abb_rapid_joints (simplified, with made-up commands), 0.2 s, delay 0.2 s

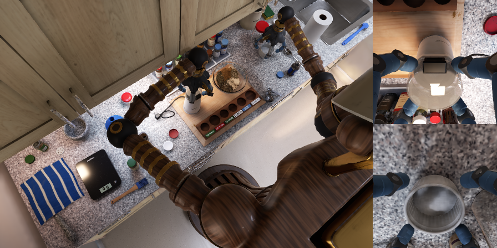R joints 73 48 -63 73 42 -98 35, 618 -686 44, -1 1 -100, 66 -75 -1, 106, tips 0 -63 179, 63 0 178, 0 63 178, -63 0 178. L joints 19 74 -88 104 76 -96 38, 585 -66 216, -1 0 -100, -69 72 1, 76, tips 0 46 178, 47 0 178, 0 -49 179, -49 0 179. Torso joints 522. Base. Camera 171 337 1333, 25 -23 -94, -60 -80 3
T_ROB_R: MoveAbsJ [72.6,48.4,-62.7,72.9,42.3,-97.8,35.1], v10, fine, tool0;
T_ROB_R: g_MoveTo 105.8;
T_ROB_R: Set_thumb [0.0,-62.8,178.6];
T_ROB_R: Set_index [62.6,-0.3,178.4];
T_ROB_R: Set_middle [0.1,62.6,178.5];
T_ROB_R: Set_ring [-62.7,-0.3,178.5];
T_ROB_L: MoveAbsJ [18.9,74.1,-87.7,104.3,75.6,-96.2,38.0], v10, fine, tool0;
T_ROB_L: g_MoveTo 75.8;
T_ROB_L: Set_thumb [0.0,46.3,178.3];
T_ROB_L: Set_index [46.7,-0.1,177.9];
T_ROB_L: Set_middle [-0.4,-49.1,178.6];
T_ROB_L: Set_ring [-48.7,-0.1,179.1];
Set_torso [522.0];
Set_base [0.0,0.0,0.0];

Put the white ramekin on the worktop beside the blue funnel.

T_ROB_R: MoveAbsJ [72.5,47.9,-62.9,72.5,41.9,-97.0,34.9], v10, fine, tool0;
T_ROB_R: g_MoveTo 106.4;
T_ROB_R: Set_thumb [0.0,-63.1,178.6];
T_ROB_R: Set_index [63.0,-0.3,178.4];
T_ROB_R: Set_middle [0.1,63.0,178.6];
T_ROB_R: Set_ring [-63.1,-0.3,178.5];
T_ROB_L: MoveAbsJ [19.0,75.1,-87.7,105.1,76.1,-96.1,38.7], v20, fine, tool0;
T_ROB_L: g_MoveTo 60.8;
T_ROB_L: Set_thumb [0.0,29.9,172.9];
T_ROB_L: Set_index [24.3,-0.8,170.5];
T_ROB_L: Set_middle [-0.9,-26.7,171.1];
T_ROB_L: Set_ring [-24.8,-0.1,170.1];
Set_base [0.1,0.0,0.0];
